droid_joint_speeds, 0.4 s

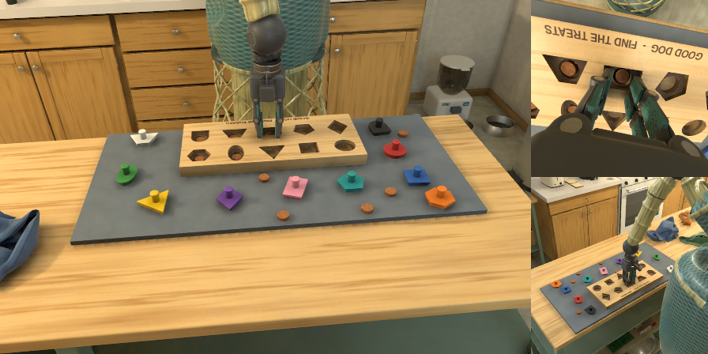R joints 145 -13 24 125 -11 -19 38, 538 16 62, -1 0 -100, 2 100 0, 31. Torso joints 643. Base. Camera 1520 51 645, -80 -4 -60, -3 100 -2

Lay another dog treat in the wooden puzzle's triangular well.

[0.05, 0.06, 0.00, -0.06, 0.00, -0.13, -0.03, 0.73, 0.000, 0.000, 0.000, 0.000]
